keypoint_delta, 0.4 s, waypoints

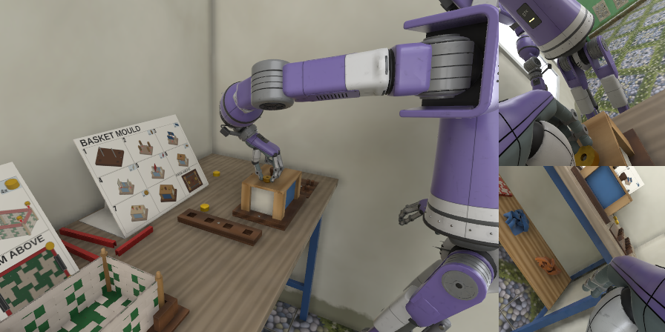R 603 534 877, -6 93 36, -96 -15 25, 96, tips 15 -12 123, 21 106 124, 4 106 125, -13 107 122. L 71 366 865, 10 99 -3, -94 10 33, 21, tips 15 -28 124, 24 -65 125, 6 -64 125, -10 -43 56. Base. Camera 1303, 1 36 93, 100 -4 0

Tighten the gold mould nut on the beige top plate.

R500500500t500500500i500500500r500500500 L501500502515499494481501492t501482495i498511496m499509497r500500500 B500500500
